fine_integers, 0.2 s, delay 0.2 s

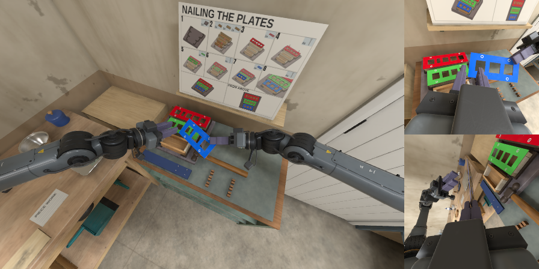R 501 2 253, 6 95 -32, 42 -31 -85, 6. L 526 174 275, 68 -59 -43, -66 -75 0, 26. Base. Head 8 58. Camera 228 10 730, 53 7 -85, 14 -99 0
50132,236,25301,-18752,-3745,-3482,563,52571,17413,27498,22272,-8383,14094,2631,0,0,0,1395,10110

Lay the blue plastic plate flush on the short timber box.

51992,1486,25902,-18339,-2483,-2901,23,51622,14345,27502,22276,-8377,14081,2631,-2,2,0,1386,10119
